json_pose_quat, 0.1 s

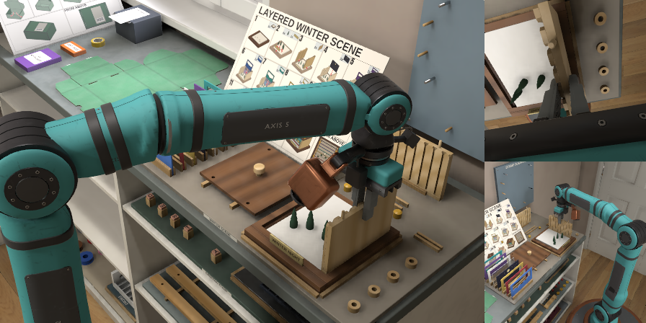R 615 -36 133, -1 0 -100, 29 -96 0, 14. Base. Camera 61 -754 875, 33 74 -58, 91 -40 -1
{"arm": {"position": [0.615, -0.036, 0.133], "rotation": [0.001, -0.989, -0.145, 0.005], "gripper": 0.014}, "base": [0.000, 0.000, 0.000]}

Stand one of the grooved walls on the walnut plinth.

{"arm": {"position": [0.614, -0.037, 0.132], "rotation": [0.000, -0.989, -0.145, 0.001], "gripper": 0.000}}
